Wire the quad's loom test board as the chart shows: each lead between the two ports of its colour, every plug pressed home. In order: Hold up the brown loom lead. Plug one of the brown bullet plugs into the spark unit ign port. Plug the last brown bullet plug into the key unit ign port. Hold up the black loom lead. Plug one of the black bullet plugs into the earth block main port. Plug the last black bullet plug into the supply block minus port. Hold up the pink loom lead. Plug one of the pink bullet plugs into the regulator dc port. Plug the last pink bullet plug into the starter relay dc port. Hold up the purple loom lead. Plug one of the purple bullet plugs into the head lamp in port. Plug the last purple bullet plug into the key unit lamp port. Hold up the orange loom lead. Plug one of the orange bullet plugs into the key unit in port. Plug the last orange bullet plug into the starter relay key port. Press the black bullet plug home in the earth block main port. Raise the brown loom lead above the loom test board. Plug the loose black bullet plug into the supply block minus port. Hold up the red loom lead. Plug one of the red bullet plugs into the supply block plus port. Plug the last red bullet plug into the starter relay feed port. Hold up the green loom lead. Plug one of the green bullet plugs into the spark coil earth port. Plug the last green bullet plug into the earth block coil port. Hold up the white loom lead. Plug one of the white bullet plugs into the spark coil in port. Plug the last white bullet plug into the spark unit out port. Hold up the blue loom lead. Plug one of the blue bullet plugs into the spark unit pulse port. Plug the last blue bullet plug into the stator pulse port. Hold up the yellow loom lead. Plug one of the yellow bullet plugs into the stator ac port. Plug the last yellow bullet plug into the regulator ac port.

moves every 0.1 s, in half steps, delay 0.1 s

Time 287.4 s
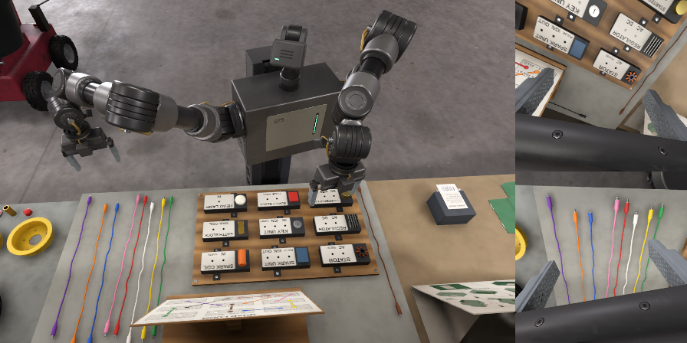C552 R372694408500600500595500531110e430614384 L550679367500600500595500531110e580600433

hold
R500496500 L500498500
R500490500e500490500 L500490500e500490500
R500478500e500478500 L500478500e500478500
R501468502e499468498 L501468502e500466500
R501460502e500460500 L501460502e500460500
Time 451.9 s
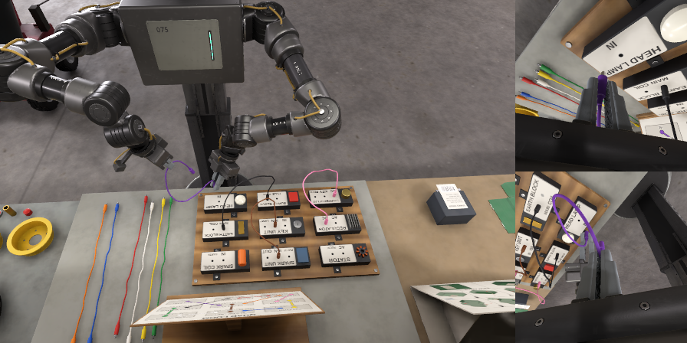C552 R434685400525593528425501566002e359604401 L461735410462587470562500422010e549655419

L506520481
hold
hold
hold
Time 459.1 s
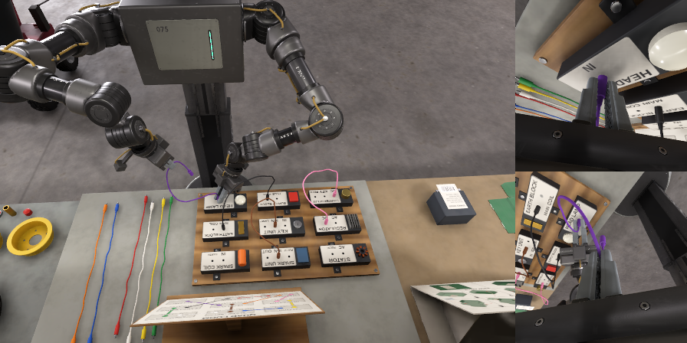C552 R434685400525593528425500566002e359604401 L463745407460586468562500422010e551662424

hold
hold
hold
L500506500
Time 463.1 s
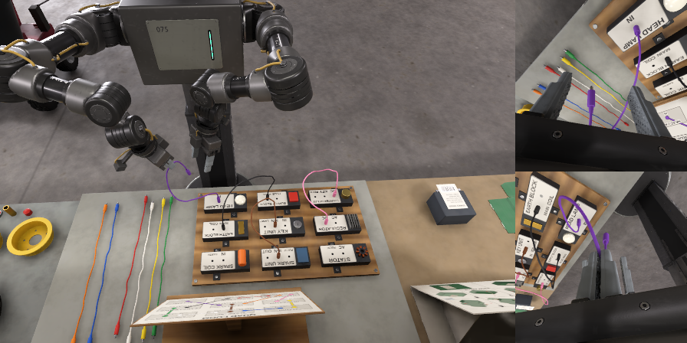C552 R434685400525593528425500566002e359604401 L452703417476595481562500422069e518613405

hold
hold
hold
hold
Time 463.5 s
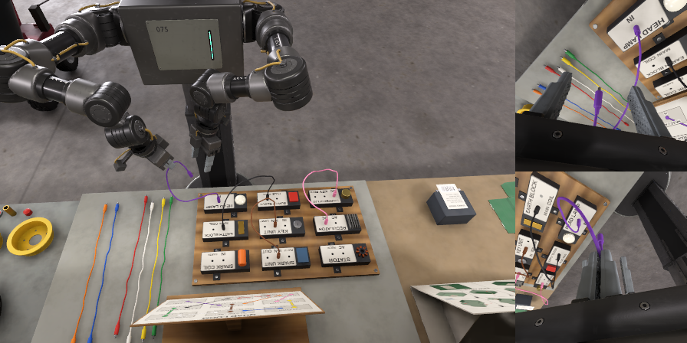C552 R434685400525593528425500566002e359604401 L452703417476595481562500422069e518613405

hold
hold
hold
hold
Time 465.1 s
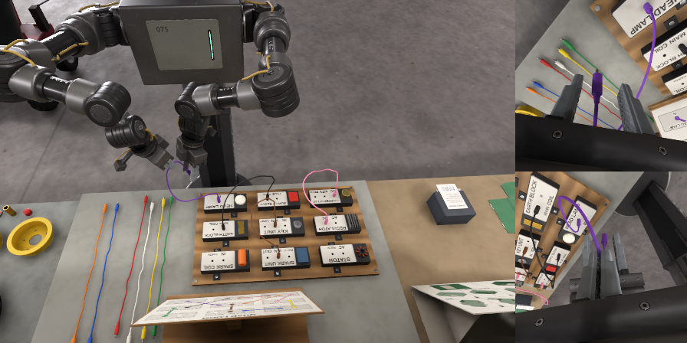C552 R434685400525593528425500566002e359604401 L442708409478596483562500421039e511618404

L500500500500500500468
hold
hold
hold
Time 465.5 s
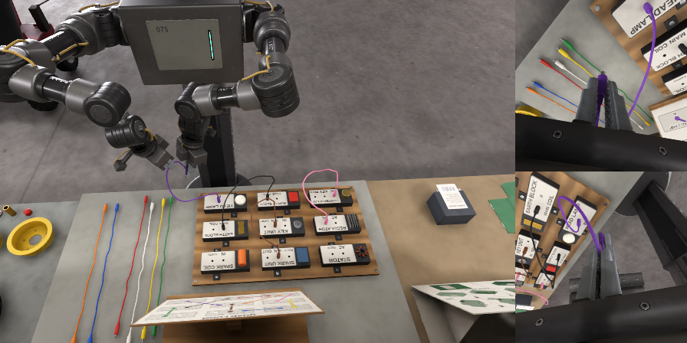C552 R434685400525593528425500566002e359604401 L442708409478596483562500421010e511618404

hold
hold
hold
R500500500500500500528
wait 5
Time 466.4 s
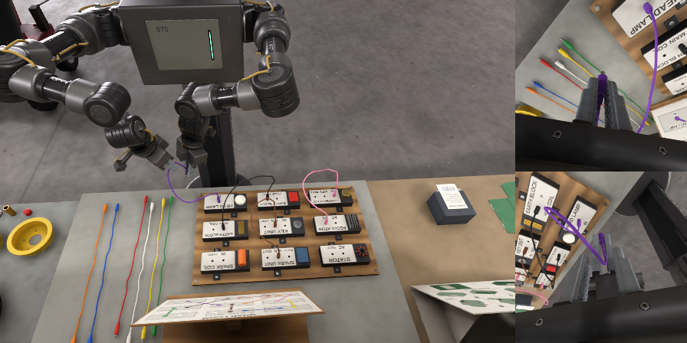C552 R434685400525593528425500566030e359604401 L442708409478596483562500421010e511618404

hold
hold
R492490499 L512500499
R479474492 L534498497498500502500
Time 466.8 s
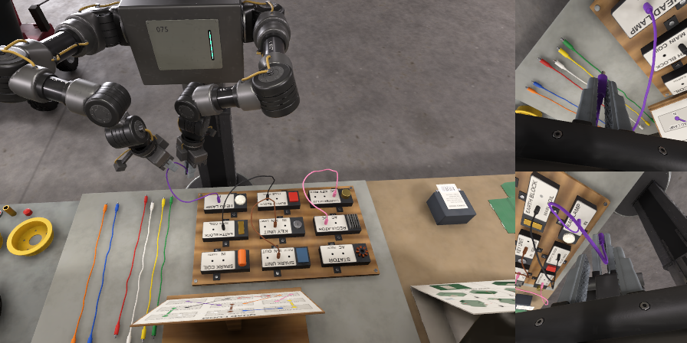C552 R434685400525593528425500566030e359604401 L442708409478596483562500421010e511618404

R456474484498496500514 L566498492496500504500e577498507
R429490474494490501500 L599500487495500507500e618498517
R407526472488482501500 L625500485493500509500
R399566471484474503500 L637498484493500511500
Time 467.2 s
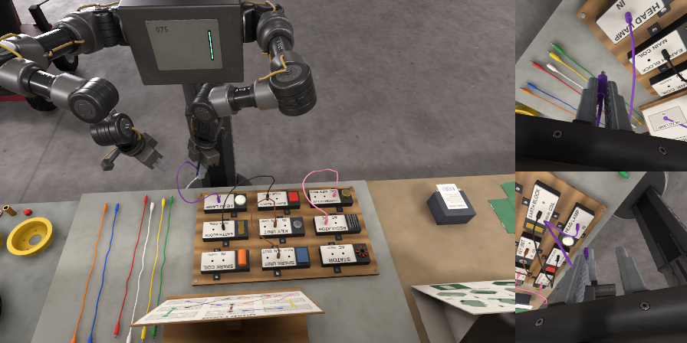C552 R423682396524594526422502563044e349601404 L457708407475595480562500421010e534618408

R399592473482470504500 L641500483493500511500
R399600471482468504500e455536510 L641500481493500509500
R399600473482468506500e459536510 L641500481493500509500
R399598473482468506500e463540509 L641500481493500509500
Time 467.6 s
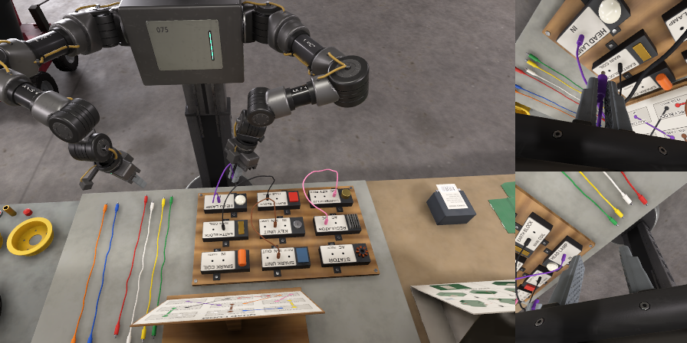C552 R402700390517597519410507544044e340609406 L486708403469592475562500421010e570623427

R399598475482468506500e463546511 L621524479493500507500
R399598473482468506500e465546513 L588568472495500507500
R397600471485468507500e467552513 L549598461e514558525
R397600467485468509500e465564515 L512602453e483554486
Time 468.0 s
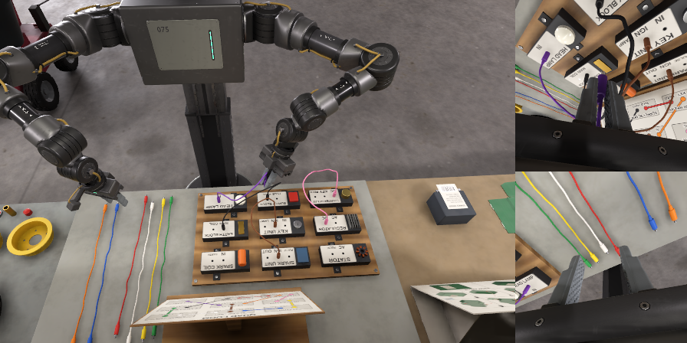C552 R381720385509599510403507521044e333619409 L509717398464589472562501421010e584632443

R401598471485470509500e471564515 L487588443
R407592476487470507500e472566519 L478574438
R424572481489476507500e474560520 L476554440
R449550487492482505500e483548516 L482540451
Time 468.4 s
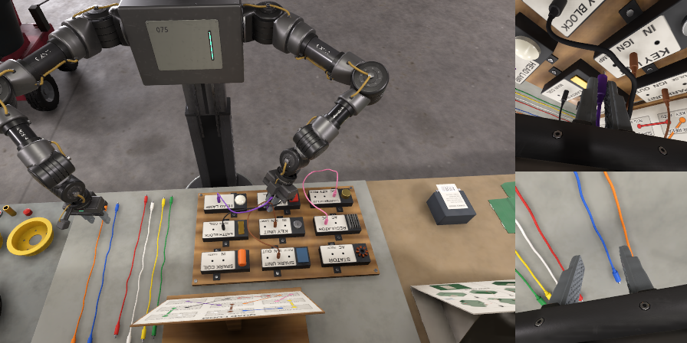C552 R361740379502600503400502499044e327632412 L507734386464589472562501421010e576640435

R471528491494490503500e489530511 L489524469
Re493516507 L497510484
hold
hold
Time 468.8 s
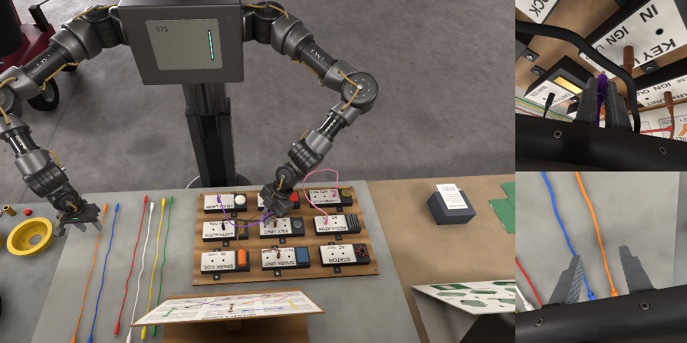C552 R356745378500600500400500493044e325636414 L505739381464589472562500421010e573643432

hold
L498500500
hold
hold
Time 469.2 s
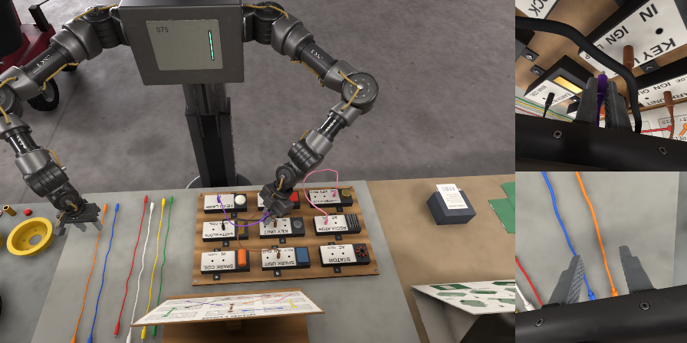C552 R356745378500600500400500493044e325636414 L505738381464589472562500421010e572643432

hold
R502520496500500502480
R501542494
R503556494
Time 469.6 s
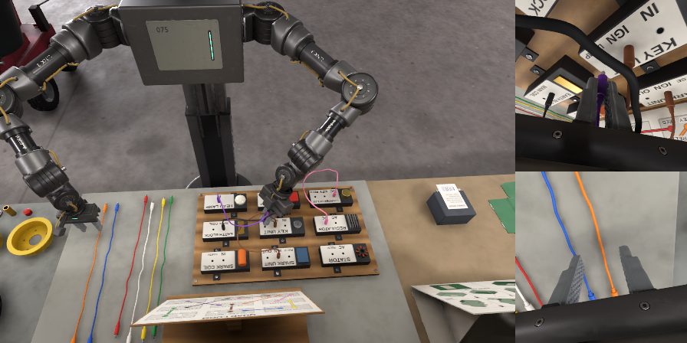C552 R356747377500600500400500493043e327639413 L505738381464589472562500421010e572643432

R501554494 L500502500
R502542496 L502512500
R500528500500500500476 L502524500500498500500
R500512500 L502528500
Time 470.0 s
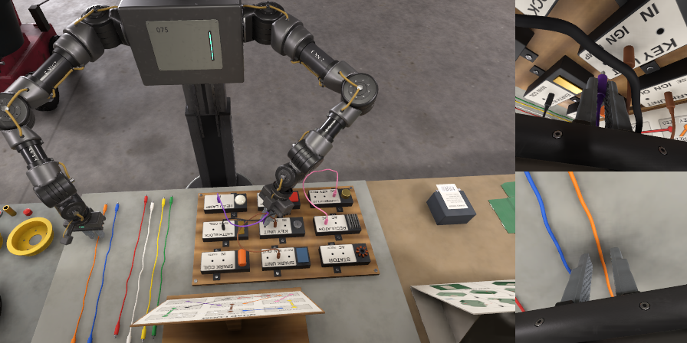C552 R357757376500600500400500493017e331646412 L505740381464589472562500421010e572644432

R500504502 L500526500
L500524500
L500526500
L500524500
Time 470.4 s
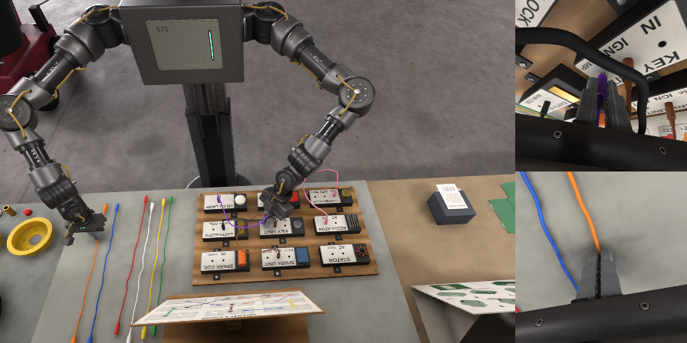C552 R357758376500600500400500493003e331646412 L505744381464588471563500422010e571647432

hold
hold
L500504500
L500496500
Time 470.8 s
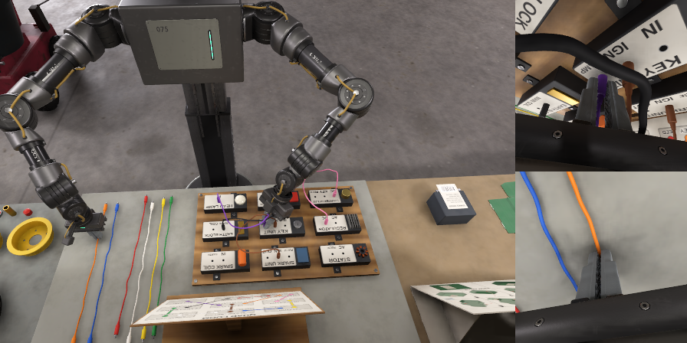C552 R356758376500600500400500493003e331646412 L505745380464589471563500422010e571647432

L500494500
hold
hold
R500480498 L500496500498500500514
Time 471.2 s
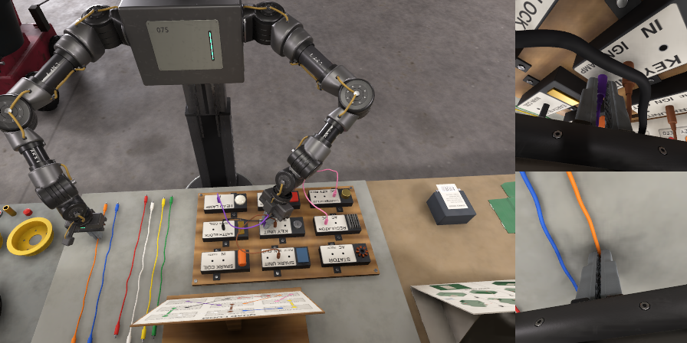C552 R356758376500600500400500493003e331646412 L505745380464589472562500422010e571647432

R500454498 L500500500
R500418498500496500500
R500394500500490500500e472420505 L502498502
R500376500500482500500 L509478507
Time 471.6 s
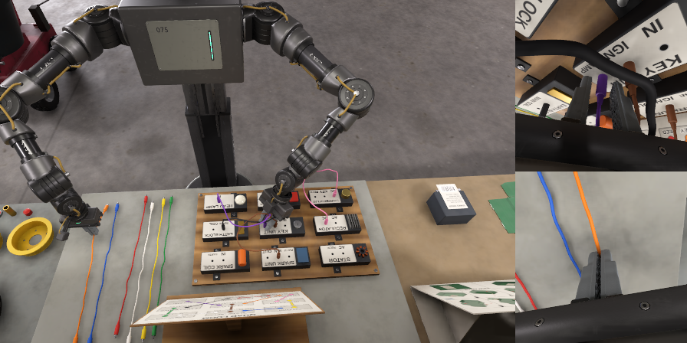C552 R356743376500600500401500490003e326635413 L505744381464589471563500422024e571647432

R500370500502478500500 L517456512
R500366500502476500500 L526426518e534448519
R500366500502474500500 L524404520
R500366502502474500500 L520380518
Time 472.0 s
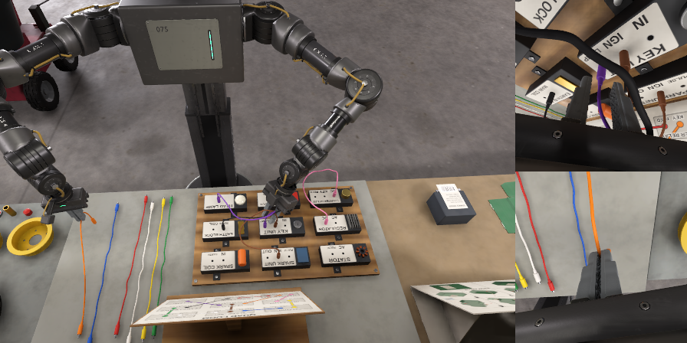C552 R356716376500600499404500473003e321617416 L509731384464589471563500422024e578638436

R500368502502474500500 L513364515
R500374500500476500500 L499358512502500498500e519414512
R500382500500478500500e500424520 L481360510502498498500e502412500
R500406500502484500500e507430515 L442382505500492498500e471424469
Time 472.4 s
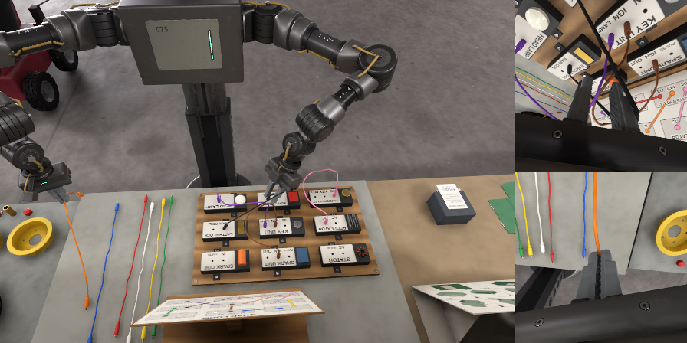C552 R356691376500600499410500457003e319602421 L508705387464589472562501422023e581623439

R502430502502490500500e511442511 L403416511500488498500e434442436
R504448502500494500500e509458509 L369462518502488496500e399462405
R500458500 L355492513502488498500e372478397
R500454498 L346502510504490498500e357480402
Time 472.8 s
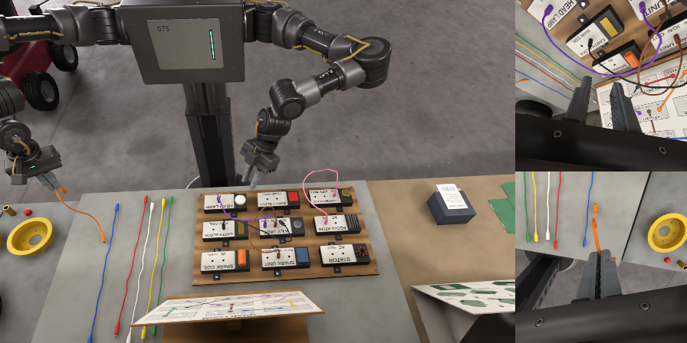C552 R357678376500600500412500452003e321592423 L485694390468590469569500428024e564614423

R508448501e517454511 L350508511504490498500
R541458512e528454501 L363526514502490498500
R577476525e535470487 L377554517500492500500
R595490532e538486478 L397588513500494500500
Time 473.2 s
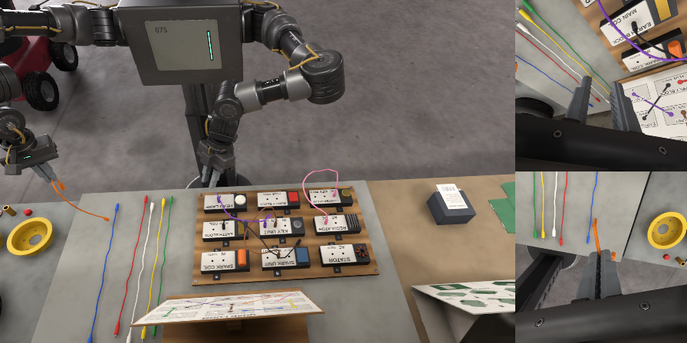C552 R364670379500600499412500452003e325584423 L455700392472591469574500432024e532615407

R595496530 L413612510500496500540
R593498528 L422626507500498500540
R591496528 L428626506500500502540
R593494530 L434622508498502500539e435602510
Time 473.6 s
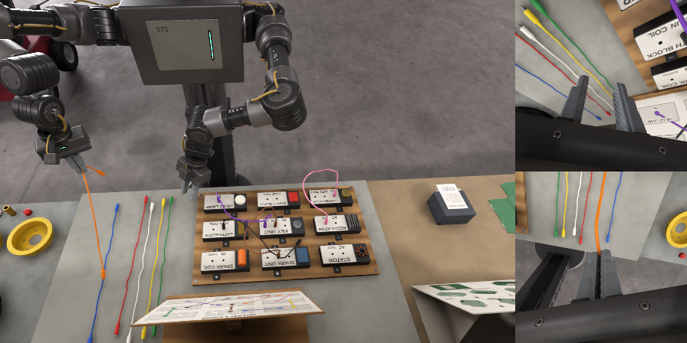C552 R383669384500600500412500452003e335582418 L438724394472591469575500434046e513635405

R593494532 L442610507498500500500e437588516
R595494532 L456586506e451568516
R591498530 L474558502e473544512
R583512527 L488530499
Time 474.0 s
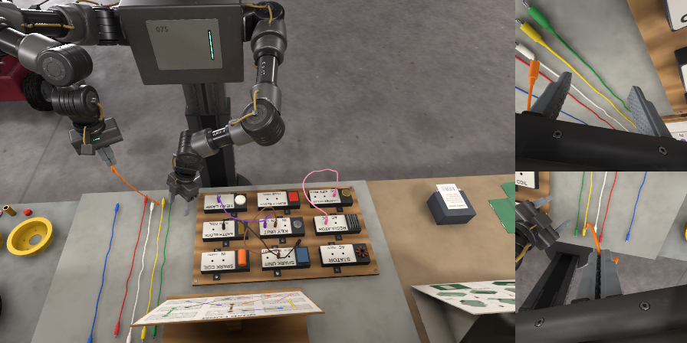C552 R402668391500600500412500452003e348580413 L428742395472591468575500434070e502649408

R568530522
R543550514
R518562504e522534478 L502500500
R502546500
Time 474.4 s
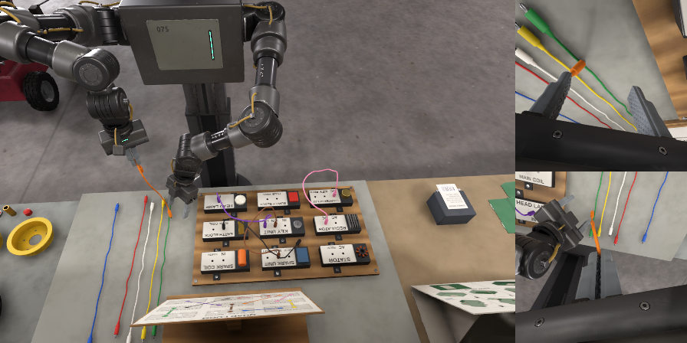C552 R412678394500600500412500452003e357586408 L428743395472591468575500434070e502650408

R498518500
R498492502
R500478502
R502474502
